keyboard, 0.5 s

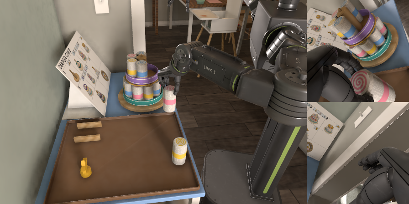R 127 273 1193, -25 97 6, -94 -26 22, 81, tips 13 -10 103, 18 89 104, 3 89 105, -11 90 102, -24 88 86. L 61 442 692, 0 100 0, 58 0 -82, 42, tips 12 -12 104, 20 -65 105, 5 -66 105, -8 -33 49, -18 -33 44. Base. Camera 1447, 0 59 81, 100 0 0

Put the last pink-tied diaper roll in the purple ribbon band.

L> a26 r76 w80 e13 x15 ring -1 -2 -1 little 0 -1 -1
